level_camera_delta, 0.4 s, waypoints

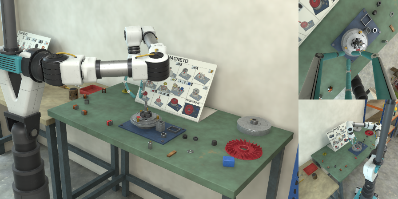R -47 649 1633, 9 98 -18, -44 -12 -89, 25, tips 0 -19 199, 16 10 199, -16 10 200. Base. Camera 791, 0 38 92, 100 -1 0

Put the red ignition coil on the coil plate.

R380583458517483511499t500500500i501500500m500500500 B500500500
